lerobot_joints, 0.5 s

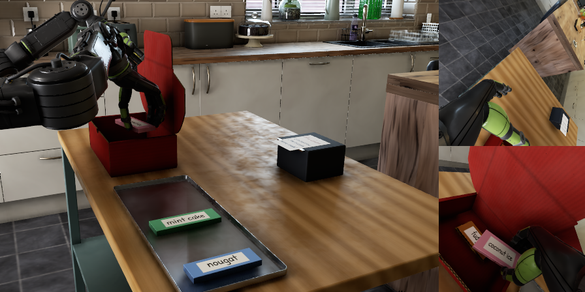R joints 95 20 -82 90 65 -78 56, 556 3 111, 0 0 -100, 96 26 0, 42, tips 15 18 124, 21 75 125, 4 75 125, -12 74 121, -28 71 109. L joints 79 45 -37 60 82 -78 85, 666 324 225, 32 -89 -32, -63 -45 63, 96, tips 15 12 123, 21 -106 124, 4 -106 125, -13 -107 122, -28 -104 102. Torso joints 348. Base. Camera 248 -1030 403, 43 85 -31, 90 -45 1
{"right_j1.pos": 95.2, "right_j2.pos": 19.7, "right_j3.pos": -81.9, "right_j4.pos": 90.0, "right_j5.pos": 64.6, "right_j6.pos": -78.4, "right_j7.pos": 56.3, "right_grip.pos": 44, "right_thumb_x.pos": 15.2, "right_thumb_y.pos": 17.9, "right_thumb_z.pos": 124.2, "right_index_x.pos": 21.2, "right_index_y.pos": 74.6, "right_index_z.pos": 125.1, "right_middle_x.pos": 3.9, "right_middle_y.pos": 74.7, "right_middle_z.pos": 125.4, "right_ring_x.pos": -12.1, "right_ring_y.pos": 73.7, "right_ring_z.pos": 121.3, "right_little_x.pos": -27.9, "right_little_y.pos": 71.4, "right_little_z.pos": 109.1, "left_j1.pos": 79.1, "left_j2.pos": 45.3, "left_j3.pos": -37.5, "left_j4.pos": 59.8, "left_j5.pos": 82.4, "left_j6.pos": -78.4, "left_j7.pos": 84.6, "left_grip.pos": 100, "left_thumb_x.pos": 15.0, "left_thumb_y.pos": 12.0, "left_thumb_z.pos": 123.1, "left_index_x.pos": 21.1, "left_index_y.pos": -105.7, "left_index_z.pos": 124.2, "left_middle_x.pos": 4.0, "left_middle_y.pos": -106.2, "left_middle_z.pos": 125.3, "left_ring_x.pos": -12.6, "left_ring_y.pos": -106.9, "left_ring_z.pos": 121.5, "left_little_x.pos": -28.2, "left_little_y.pos": -104.4, "left_little_z.pos": 102.2, "t1.pos": 348.0, "forward.pos": 0.0, "left.pos": 0.0, "turn_left.pos": 0.0}

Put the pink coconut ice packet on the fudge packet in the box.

{"right_j1.pos": 93.7, "right_j2.pos": 6.0, "right_j3.pos": -85.2, "right_j4.pos": 79.6, "right_j5.pos": 57.5, "right_j6.pos": -84.9, "right_j7.pos": 74.1, "right_grip.pos": 28, "right_thumb_x.pos": 15.3, "right_thumb_y.pos": 30.1, "right_thumb_z.pos": 122.3, "right_index_x.pos": 21.1, "right_index_y.pos": 68.8, "right_index_z.pos": 124.3, "right_middle_x.pos": 4.1, "right_middle_y.pos": 71.3, "right_middle_z.pos": 124.2, "right_ring_x.pos": -12.5, "right_ring_y.pos": 71.5, "right_ring_z.pos": 121.4, "right_little_x.pos": -27.8, "right_little_y.pos": 71.3, "right_little_z.pos": 109.1, "left_j1.pos": 79.2, "left_j2.pos": 45.2, "left_j3.pos": -37.5, "left_j4.pos": 59.9, "left_j5.pos": 82.4, "left_j6.pos": -78.4, "left_j7.pos": 84.7, "left_grip.pos": 100, "left_thumb_x.pos": 15.0, "left_thumb_y.pos": 12.0, "left_thumb_z.pos": 123.1, "left_index_x.pos": 21.1, "left_index_y.pos": -105.6, "left_index_z.pos": 124.2, "left_middle_x.pos": 4.0, "left_middle_y.pos": -106.2, "left_middle_z.pos": 125.3, "left_ring_x.pos": -12.6, "left_ring_y.pos": -106.9, "left_ring_z.pos": 121.5, "left_little_x.pos": -28.2, "left_little_y.pos": -104.4, "left_little_z.pos": 102.2, "t1.pos": 348.0, "forward.pos": -0.1, "left.pos": -0.2, "turn_left.pos": 0.0}
